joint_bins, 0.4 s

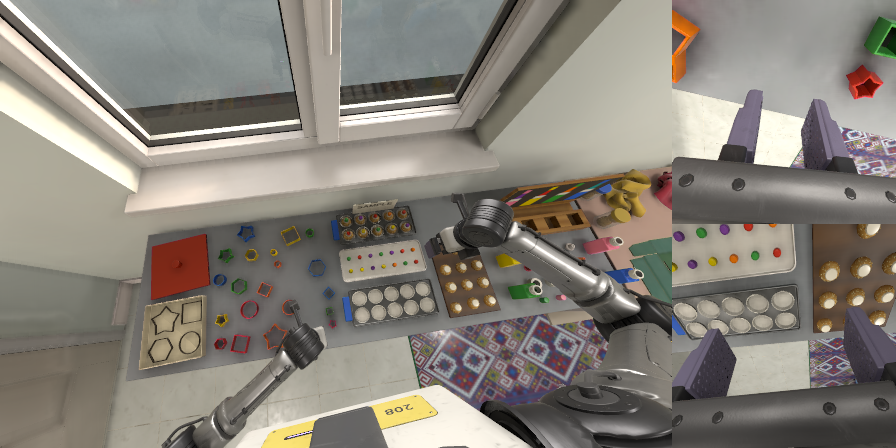R joints 1 60 -19 133 57 -98 46, 319 -339 236, 0 0 -100, 0 -100 0, 94. L joints -10 23 -56 122 4 -97 63, 163 77 58, 0 0 -100, 6 -100 0, 36. Torso joints 496. Head -12 69. Camera 215 -11 839, 35 -7 -93, -20 -98 0

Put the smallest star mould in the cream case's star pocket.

128 127 127 129 127 128 129 255 141 100 121 101 122 124 125 98 128 128 128
